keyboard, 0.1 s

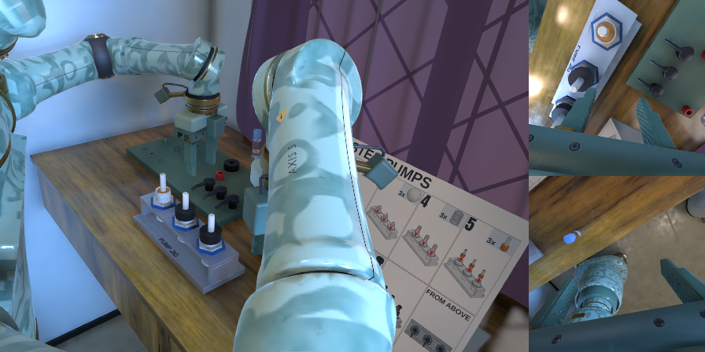R 46 331 359, 0 100 0, 39 0 -92, 110. L -94 443 805, 0 100 -1, 52 1 85, 54. Base. Camera 614, 4 50 87, 100 -8 0

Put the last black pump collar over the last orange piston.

L> d5 f3 w15 q8
